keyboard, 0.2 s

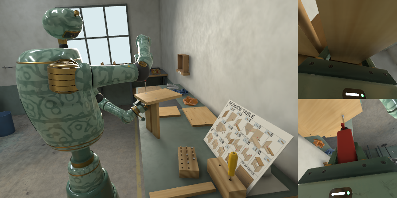R -44 182 1126, -6 87 49, -99 1 -15, 42. L -13 374 1111, 78 -48 40, -45 0 89, 76. Base. Camera 1443, -2 32 95, 100 7 0

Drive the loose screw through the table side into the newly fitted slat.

R> a1 r6 s1 x10 L> x10
